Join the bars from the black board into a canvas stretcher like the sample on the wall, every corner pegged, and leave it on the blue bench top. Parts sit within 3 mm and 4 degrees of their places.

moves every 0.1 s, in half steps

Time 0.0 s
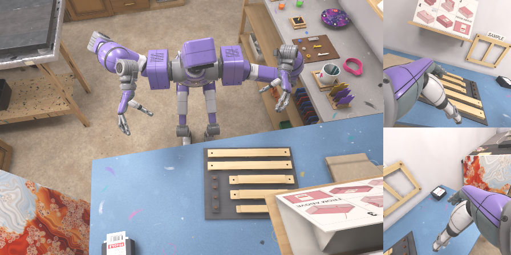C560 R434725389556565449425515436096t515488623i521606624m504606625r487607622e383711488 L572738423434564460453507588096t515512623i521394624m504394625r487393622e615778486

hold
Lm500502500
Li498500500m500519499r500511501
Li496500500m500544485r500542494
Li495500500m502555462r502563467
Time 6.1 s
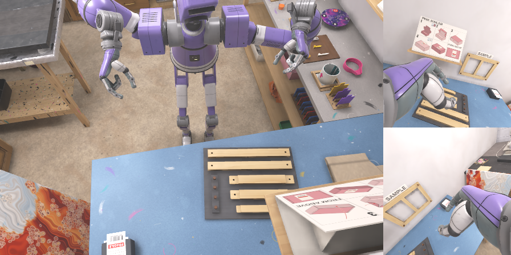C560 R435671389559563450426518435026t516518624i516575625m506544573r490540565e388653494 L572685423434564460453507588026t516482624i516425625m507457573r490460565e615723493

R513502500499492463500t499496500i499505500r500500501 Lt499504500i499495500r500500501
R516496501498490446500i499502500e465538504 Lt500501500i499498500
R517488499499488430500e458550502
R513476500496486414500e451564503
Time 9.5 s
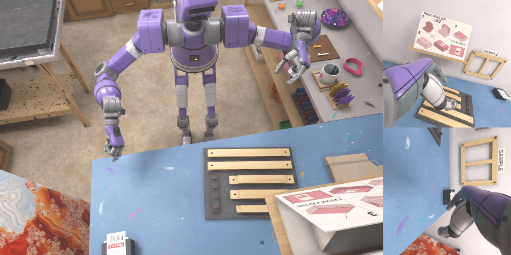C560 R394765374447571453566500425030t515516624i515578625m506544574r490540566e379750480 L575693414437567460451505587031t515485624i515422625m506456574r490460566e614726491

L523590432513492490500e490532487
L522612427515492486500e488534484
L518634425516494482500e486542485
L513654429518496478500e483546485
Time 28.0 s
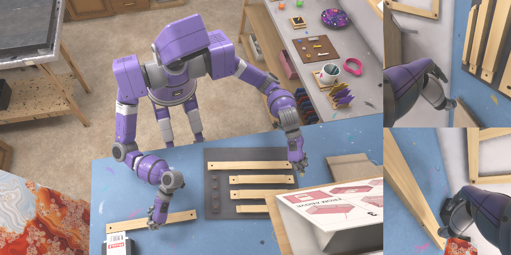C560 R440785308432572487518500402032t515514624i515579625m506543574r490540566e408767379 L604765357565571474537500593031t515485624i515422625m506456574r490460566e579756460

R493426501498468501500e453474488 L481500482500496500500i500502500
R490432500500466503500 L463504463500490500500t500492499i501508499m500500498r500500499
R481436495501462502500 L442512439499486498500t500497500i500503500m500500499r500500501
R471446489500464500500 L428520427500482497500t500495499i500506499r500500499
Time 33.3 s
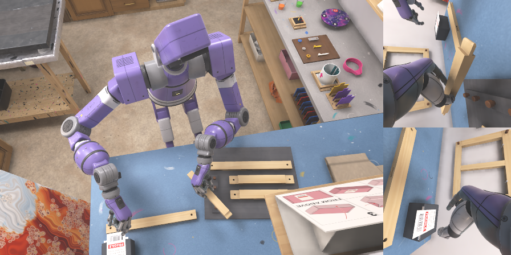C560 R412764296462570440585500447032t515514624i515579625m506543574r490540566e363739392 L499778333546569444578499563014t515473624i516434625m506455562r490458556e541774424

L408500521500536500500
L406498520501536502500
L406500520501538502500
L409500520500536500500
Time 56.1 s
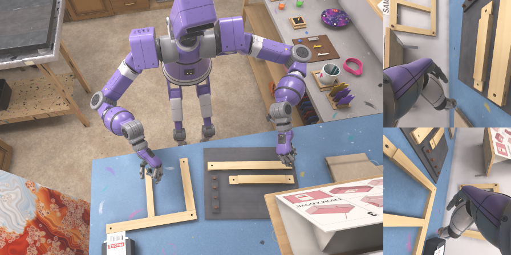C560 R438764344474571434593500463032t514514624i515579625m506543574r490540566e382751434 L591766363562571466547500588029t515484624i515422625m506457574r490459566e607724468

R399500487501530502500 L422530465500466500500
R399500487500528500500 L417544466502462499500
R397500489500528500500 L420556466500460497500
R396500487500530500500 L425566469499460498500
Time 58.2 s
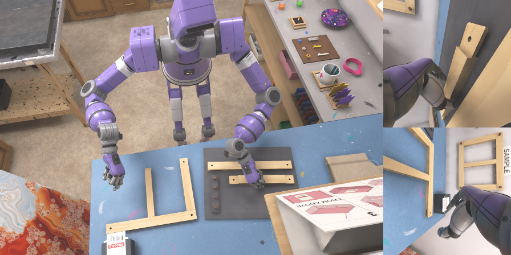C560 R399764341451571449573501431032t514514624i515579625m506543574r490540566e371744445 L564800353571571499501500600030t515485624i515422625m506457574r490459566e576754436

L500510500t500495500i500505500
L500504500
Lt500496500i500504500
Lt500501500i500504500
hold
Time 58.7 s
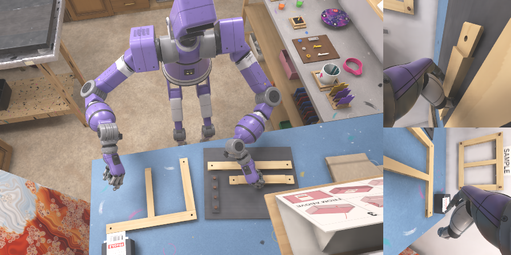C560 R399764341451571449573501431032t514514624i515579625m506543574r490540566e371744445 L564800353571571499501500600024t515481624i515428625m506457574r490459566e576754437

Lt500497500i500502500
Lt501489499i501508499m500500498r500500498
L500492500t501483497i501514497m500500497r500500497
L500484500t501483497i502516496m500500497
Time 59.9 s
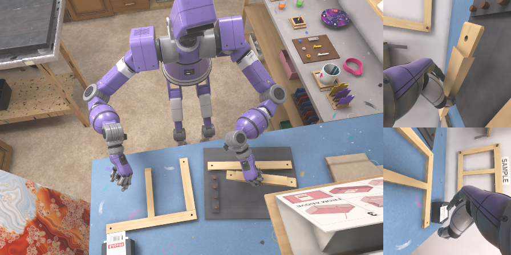C560 R411763339457571444579500439032t514514624i515579625m506543574r490540566e374746441 L557779345570571488517500598021t516479624i516429625m506456565r490458557e579746432

R602490484500478500500 L436492434501530502500
R599492484500476500500 L437498435500530500500
R584496488500480500500 L445500446500526500500m500499499r500499499
R564498491500484500500 L458500459498520501500
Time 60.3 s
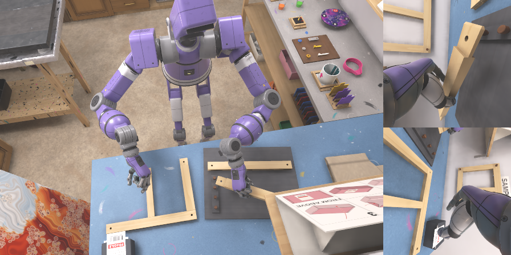C560 R430761335465570438587500451032t514514624i515579625m506543574r490540566e382750431 L545778333566571475536499593021t516479624i516429625m506456563r490457556e571745425

R535500496 L477500477
hold
R500500500 L500500500500502500500
R500500500
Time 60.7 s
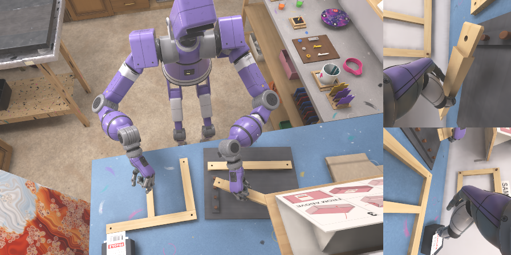C560 R433761335466571438588500453032t514514624i515579625m506543574r490540566e385751429 L543778331565571473539500592021t516479624i516429625m506456563r490457556e569745424

hold
hold
B501501495
B501503487
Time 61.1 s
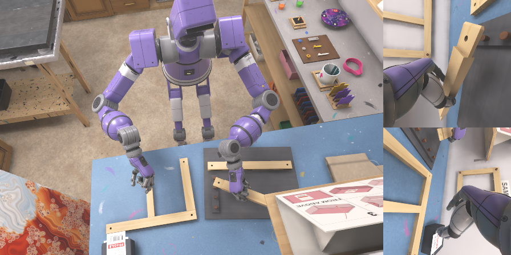C560 R432761335466571438588500452032t514514624i515579625m506543574r490540566e384751429 L542778330565571472540500592021t516479624i516429625m506456563r490457556e569744423

B502505476
L500500500 B503507467
B505510457
B506512449
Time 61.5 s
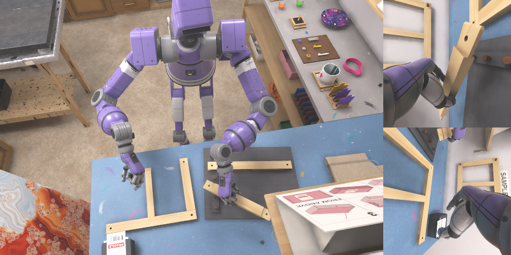C560 R419761340460571442582500443032t514514624i515579625m506543574r490540566e382751437 L528778324561571465549500587021t516479624i516429625m506456563r490457556e565744415

B506513441
B507514434
B508515429
B509517423
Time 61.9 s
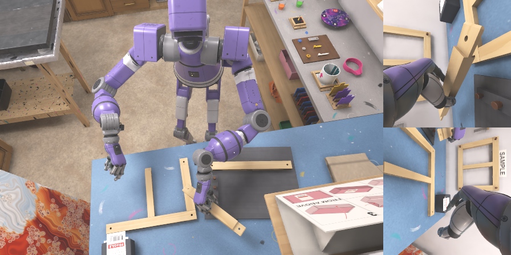C560 R397761353449571451570500428032t514514624i515579625m506543574r490540566e380751454 L501778315554571454565500576021t516479624i516429625m506456563r490457556e556744398

B509518420
B509518418
B509518414
B509518417
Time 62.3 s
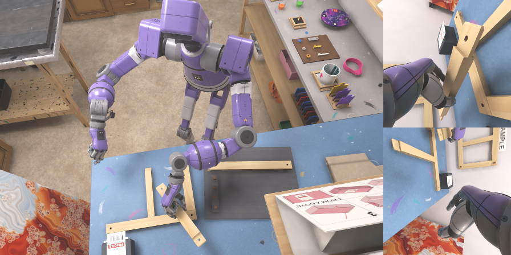C560 R374761374439571464551500414032t514514624i515579625m506543574r490540566e382751476 L466778313541571443581500558021t516479624i516429625m506456563r490457556e539744380

B509518416
B509518418
B509517423
B508516428
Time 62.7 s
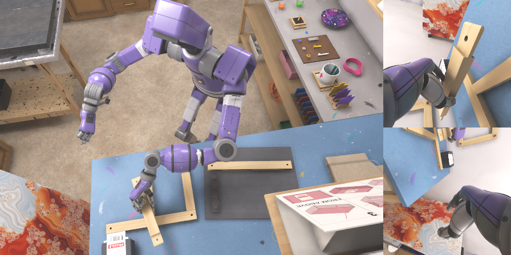C560 R357761399432571479529500404032t514514624i515579625m506543574r490540566e389751498 L432778318527571435593500537021t516479624i516429625m506456563r490457556e519744367

Lt500482496i502517496m500499500 B507514434
B507513440
B506512446
B505510455
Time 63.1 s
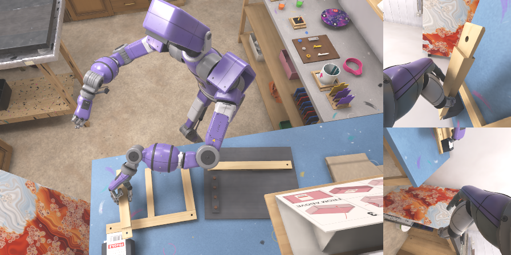C560 R349761419430571491513500401032t514514624i515579625m506543574r490540566e397751512 L409778327515571431598500521022t515479624i516429625m506455563r490457556e502744360

B503508464
B502506473
B501503483
hold
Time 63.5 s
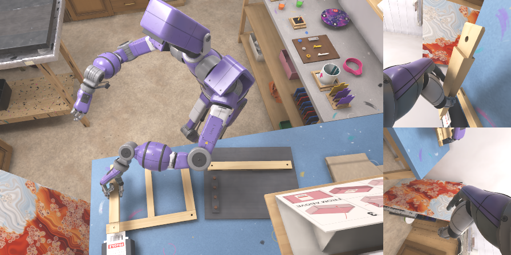C560 R347761428429571496505500400032t514514624i515579625m506543574r490540566e402751518 L400778332510571430599500514022t515479624i516429625m506455563r490457556e493744358

hold
hold
hold
hold
hold
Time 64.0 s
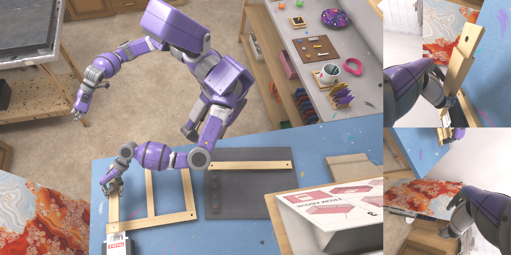C560 R346761428429571496506500400032t514514624i515579625m506543574r490540566e402751518 L400778332510571430599500514022t515479624i516429625m506455563r490457556e493744358

L489512511
L477524526
L464540541
L456550547
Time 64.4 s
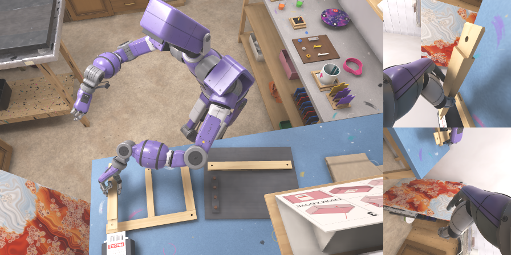C560 R346761428429571496506500400032t514514624i515579625m506543574r490540566e402751518 L396783336510571430599500514022t515479624i516429625m506455563r490457556e489747362

L456560547
L459562545
L469558535
L482550522
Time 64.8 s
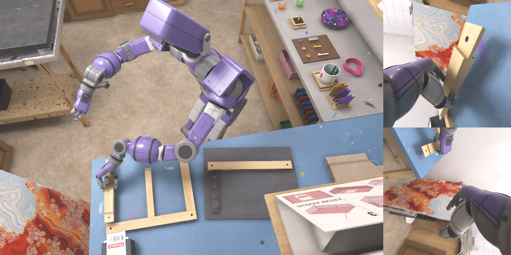C560 R346761428429571496505500400032t514514624i515579625m506543574r490540566e402751518 L388795345510571430599500515022t515479624i516429625m506455563r490457556e480751371

L493542511
L497532502
L502522499
L500512500
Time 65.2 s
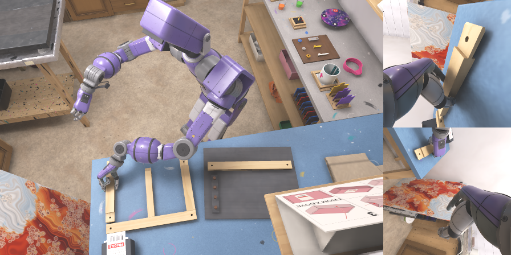C560 R346761428429571496506500400032t514514624i515579625m506543574r490540566e402751518 L387802346510571430599500514022t515479624i516429625m506455563r490457556e479754375

L501504494
L502502486t503482496
L504502476
L505502471e503490488
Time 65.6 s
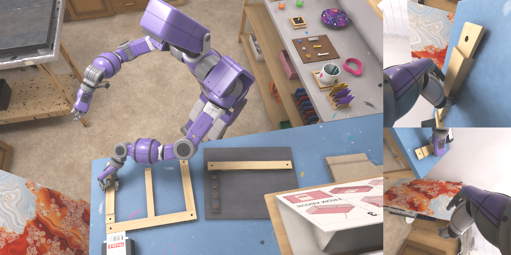C560 R346761428429571496506500400032t514514624i515579625m506543574r490540566e402751518 L387803344510571430599500514022t515479624i516429625m506455563r490457556e479753374

L507502467
L509502465
L508502468
L508502474
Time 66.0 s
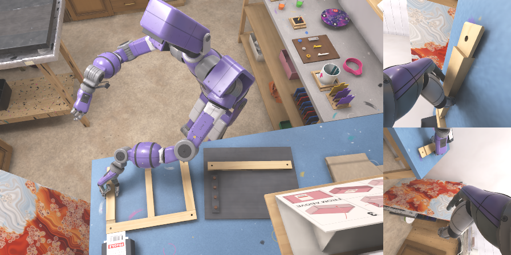C560 R346761428429571496506500400032t514514624i515579625m506543574r490540566e402751518 L388803338510571430599500514022t515479624i516429625m506455563r490457556e480752371

L507502479
L503502485
L501502492
hold
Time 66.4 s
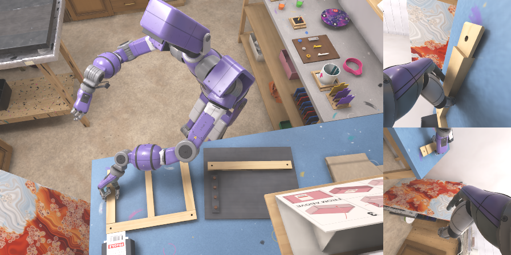C560 R346761428429571496506500400032t514514624i515579625m506543574r490540566e402751518 L389803335510571430599500514022t515479624i516429625m506455563r490457556e481751371

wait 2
Lt501491498i501509498
Lt499500500i500501500
Lt500501500i500499500
Lt500501500i500498500
Lt500502500i500498500
Lt500503500i500497500
L500502500t500506500i500493500m500501504r500501504
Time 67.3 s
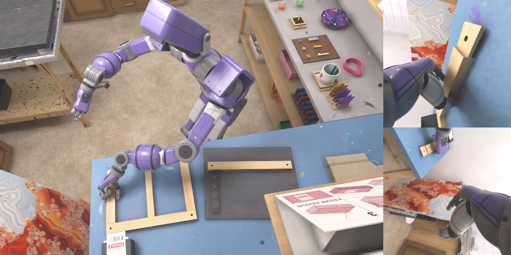C560 R346761428429571496506500400032t514514624i515579625m506543574r490540566e402751518 L389803335510571430599500514027t514482624i515426625m506455563r490457556e481751371

Li500492500m500502507r500503506
Lt501503500i500493500m500502507r500503507
Li500495500m500500506r500501505
L500496500m500500504r500500504
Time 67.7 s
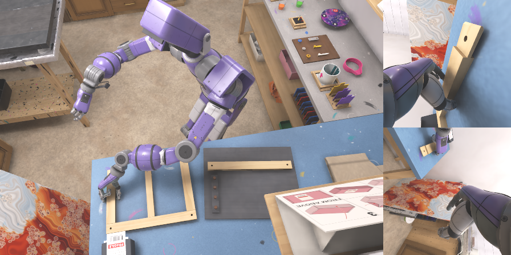C560 R346761428429571496506500400032t514514624i515579625m506543574r490540566e402751518 L389803335510571430599500514034t514486624i515418625m506456572r490460564e481752371

L500490500i501498500m500500503
L499478498t501499500i501500500r500500502
L500466500t501493500i501507500r500499500
L500448500t500499500i500503500r500500501
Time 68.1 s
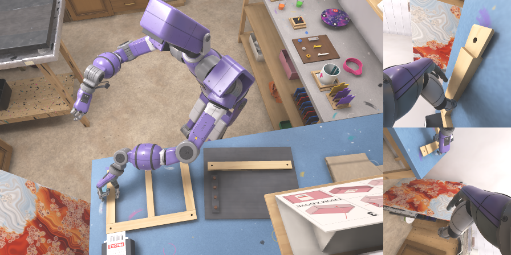C560 R346761428429571496506500400032t514514624i515579625m506543574r490540566e402751518 L389798335510571430599500514029t516483624i516421625m506457574r490460566e482750369

L502432499t500497500i500504500r501500500
R509500493500504500500t500501500 L503412498t499503500i499499500r500500501e507466469
R526502478500510500500 L508396497500502500500e510458464
R546504459500516500500 L526396488500504500500
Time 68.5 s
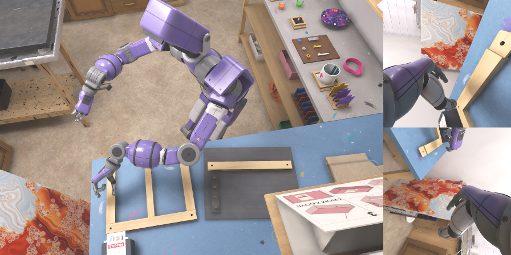C560 R350762425429571499501500400031t515515624i515579625m506543574r490540566e402752516 L390779334509571430599500513031t515485624i515421625m506457574r490460566e484744363

R564508440500524500500 L550404476500506500500
R574514432500528500500 L574434465502506499500
R577516430500530500500 L592456456502506499500
R578522431500530500500 L604478452500506500500
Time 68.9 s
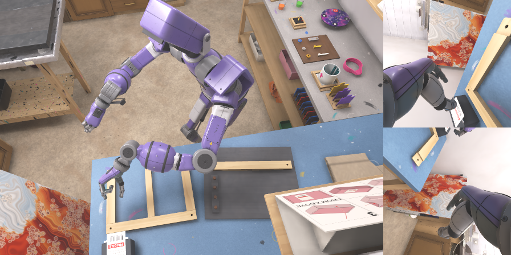C560 R365765412431571513481500402031t515515624i515579625m506543574r490540566e405761498 L406766327506571430600500508032t515485624i515421625m506457574r490459566e498739353

R577528433500530500500 L607490452499506498500e613482463
R574534432500530500500 L607496452500506497500
R571538435502530499500 L606498450502506499500
R570542437502530499500 L606500450500506500500
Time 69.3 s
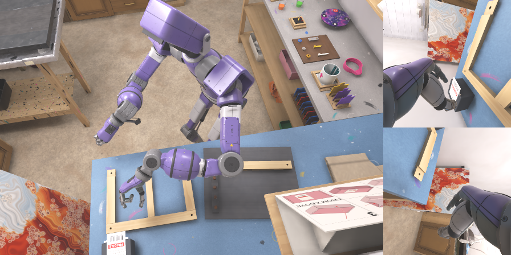C560 R380772398436572528460500408031t515515624i515579625m506543574r490540566e414766477 L428764316502571429600500503032t515485624i515421625m506457574r490459566e522735347

R569544439500528500500 L606500450500506500500
R568550437500528500500 L609500451
R564552440500528500500e557494423 L607500452502506499500
R559550446500526500500e541482432 L595500456500506500500
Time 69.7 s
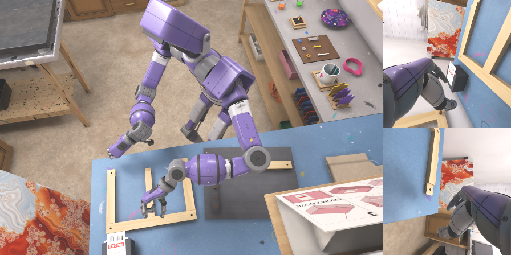C560 R394782386443572541442500419031t515515624i515579625m506543574r490540566e426767460 L450764306500571429600500499032t515485624i515421625m506457574r490459566e545727347

R546540459498522501500e525476448 L577500465500504500500
R529526475499514498500e514482466 L547502479
R511514489 L520500490
hold
